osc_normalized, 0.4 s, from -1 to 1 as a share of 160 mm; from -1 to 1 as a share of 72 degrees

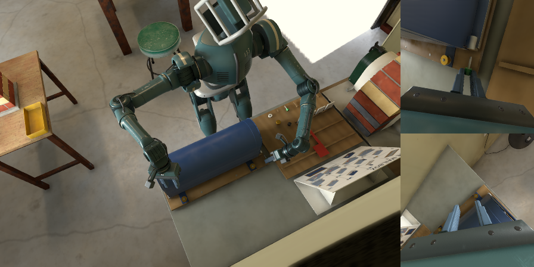R 473 -473 1067, 29 0 -96, -53 -83 -16, 36. L 485 14 799, -23 -52 -82, 1 85 -53, 14. Base. Camera 825 -420 2023, -47 13 -87, 42 90 -9

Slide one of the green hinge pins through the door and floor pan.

[0.000, 0.000, 0.000, 0.000, 0.000, 0.000, 0.35, -0.035, -0.034, -0.012, -0.032, -0.011, 0.004, 0.84, 0.000, 0.000, 0.000]
